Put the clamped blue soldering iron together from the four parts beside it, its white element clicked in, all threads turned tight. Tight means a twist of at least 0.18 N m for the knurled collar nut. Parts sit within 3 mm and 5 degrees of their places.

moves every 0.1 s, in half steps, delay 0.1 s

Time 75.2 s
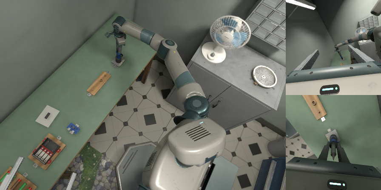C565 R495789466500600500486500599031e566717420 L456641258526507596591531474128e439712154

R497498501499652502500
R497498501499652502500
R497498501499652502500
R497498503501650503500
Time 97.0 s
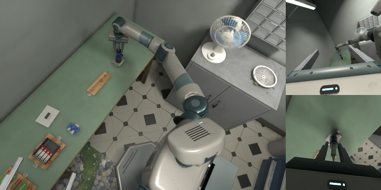C565 R494790466500600500600500508041e566722418 L455641258526507596591531474128e439712154

R503498499500402500500
hold
hold
R501498498
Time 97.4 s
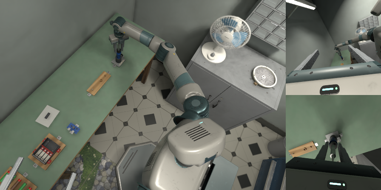C565 R494790466500600500588500548041e566721418 L455641258526507596591531474128e439712154

hold
hold
R503498499500500500460
hold
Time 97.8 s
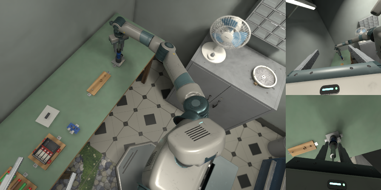C565 R494790466500600500587500549031e566721418 L455641258526507596591531474128e439712154

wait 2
R501498498500504500500
R501498498500530500500
R501498498500560500500
R501498498500586500500
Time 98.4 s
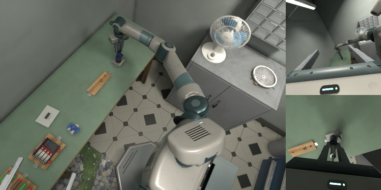C565 R494790466500600500590500543031e565721418 L455641258526507596591531474128e439712154

R501498498500600500500e491514492
R501498498500606500500
R501498498500606500500
R501498498500592500500
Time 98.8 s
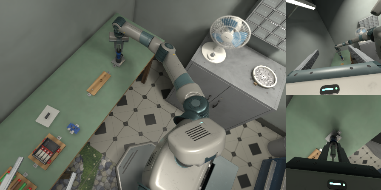C565 R495790466500600500599500484031e565723418 L455641258526507596591531474128e439712154

R501498498500576500500
R501498498500562500500
R499498497499556502500
R499498497499554502500
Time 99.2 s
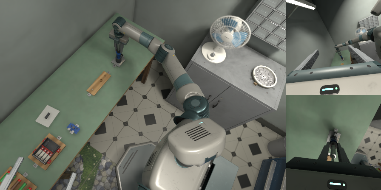C565 R495790466500600500586500448031e565724417 L455641258526507596591531474128e439712154

R499498497499552502500
R498498499499552502500
R498498499500550500500
R498498499500538500500
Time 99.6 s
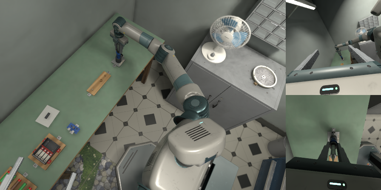C565 R495790466500600500571500429031e565725417 L456641258526507596591531474128e439712154

hold
hold
hold
hold
